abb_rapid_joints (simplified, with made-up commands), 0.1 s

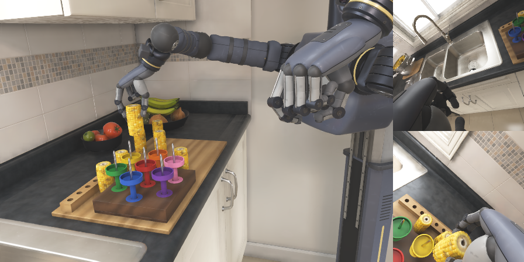R joints 102 18 -89 79 -116 95 -93, 643 -80 229, -1 0 -100, 88 -47 -1, 35, tips 15 21 124, 24 72 125, 6 72 125, -10 42 56, -22 42 51. L joints 115 89 -81 108 94 -86 11, 441 440 307, 0 0 -100, -99 17 0, 6, tips 17 -32 106, 18 -63 108, 7 -43 74, -10 -40 66, -22 -39 60. Torso joints 731. Base. Camera 684 791 437, -23 -92 -31, -96 26 -6
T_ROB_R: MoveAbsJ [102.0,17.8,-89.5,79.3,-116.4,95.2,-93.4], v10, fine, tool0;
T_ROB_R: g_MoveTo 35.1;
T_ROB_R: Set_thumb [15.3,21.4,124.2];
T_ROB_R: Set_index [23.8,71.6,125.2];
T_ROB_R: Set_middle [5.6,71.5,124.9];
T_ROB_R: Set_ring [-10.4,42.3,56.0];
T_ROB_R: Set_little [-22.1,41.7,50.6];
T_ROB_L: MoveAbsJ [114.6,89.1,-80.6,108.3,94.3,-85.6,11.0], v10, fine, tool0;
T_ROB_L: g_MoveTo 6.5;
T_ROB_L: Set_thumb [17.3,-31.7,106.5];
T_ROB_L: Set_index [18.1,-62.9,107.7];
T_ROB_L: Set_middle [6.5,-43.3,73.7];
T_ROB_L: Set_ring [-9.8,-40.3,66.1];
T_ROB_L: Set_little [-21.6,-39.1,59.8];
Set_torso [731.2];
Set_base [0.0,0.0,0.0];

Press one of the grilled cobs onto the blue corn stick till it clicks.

T_ROB_R: MoveAbsJ [102.7,8.7,-89.4,69.7,-116.2,95.1,-94.0], v400, fine, tool0;
T_ROB_R: g_MoveTo 20.4;
T_ROB_R: Set_thumb [18.1,49.5,115.8];
T_ROB_R: Set_index [22.0,56.7,121.1];
T_ROB_R: Set_middle [5.4,59.6,120.8];
T_ROB_R: Set_ring [-10.1,42.1,56.3];
T_ROB_R: Set_little [-21.6,41.8,50.9];
T_ROB_L: MoveAbsJ [114.6,89.2,-80.6,108.3,94.4,-85.6,10.9], v10, fine, tool0;
T_ROB_L: g_MoveTo 6.4;
T_ROB_L: Set_thumb [17.3,-31.7,106.4];
T_ROB_L: Set_index [18.3,-62.4,108.1];
T_ROB_L: Set_middle [6.5,-43.6,73.3];
T_ROB_L: Set_ring [-9.8,-40.3,65.7];
T_ROB_L: Set_little [-21.8,-39.6,59.1];
Set_base [0.1,0.0,0.0];
